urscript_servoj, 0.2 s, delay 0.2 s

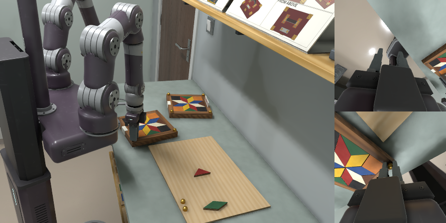R joints -29 7 54 114 -3 5 82, 265 -75 49, 0 -1 -100, -76 -65 0, 15. L joints 35 18 13 121 1 28 -18, 325 370 159, 1 0 -100, 30 -95 1, 42. Torso joints 772. Base. Camera -314 -972 756, 56 67 -48, 79 -61 6
servoj([-0.5114, 0.1213, 0.9501, 1.9815, -0.0492, 0.0900, 1.4230]) # right
rq_move(214) # right
servoj([0.6057, 0.3122, 0.2230, 2.1155, 0.0187, 0.4807, -0.3199]) # left
rq_move(141) # left
set_torso([0.772])
set_base([0.000, 0.000, 0.0000])

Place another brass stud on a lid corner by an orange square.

servoj([-0.5077, 0.1315, 0.9588, 1.9726, -0.0560, 0.0802, 1.4259]) # right
rq_move(231) # right
servoj([0.6049, 0.3121, 0.2229, 2.1155, 0.0182, 0.4809, -0.3187]) # left
